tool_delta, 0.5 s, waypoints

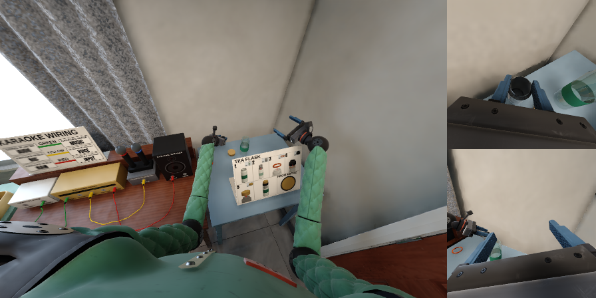R 338 542 657, -55 7 84, 77 -35 53, 110. L -7 779 792, 41 52 75, 87 0 -49, 43. Base. Camera 1656, 0 75 66, 100 0 0

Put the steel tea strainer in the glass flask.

R500500500500500500500 L632645451462500524493 B500500500
